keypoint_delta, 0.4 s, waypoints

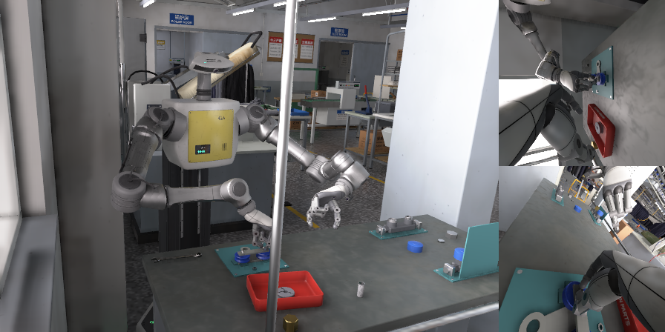R 79 630 1292, 0 100 0, 99 0 -14, 0, tips 18 40 122, 19 63 124, 7 48 71, -11 45 63. L 271 525 1270, -11 64 -76, 99 4 -10, 43, tips 12 -10 134, 16 -91 135, 7 -47 80, -11 -43 71. Camera 678, 1 25 97, 100 -4 0

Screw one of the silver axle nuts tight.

R500501500503500507498500494t502518492i504482490m500500500r500501499 L500500500505500500496500501t500501500i500499500m500500500r500500500
